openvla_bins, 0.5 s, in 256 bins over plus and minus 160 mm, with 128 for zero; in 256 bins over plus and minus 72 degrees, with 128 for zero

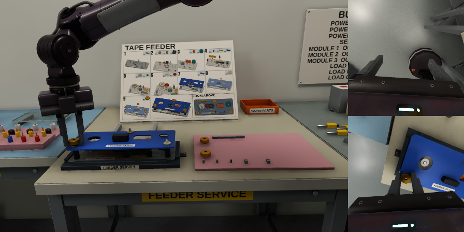R -241 56 626, 4 95 31, 92 -15 36, 24. L -424 74 307, 4 95 31, 65 -26 71, 110. Base. Camera 307, -4 -95 -31

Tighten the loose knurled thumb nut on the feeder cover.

128 128 128 128 123 126 91 128 128 128 128 128 128 255 128 128 128
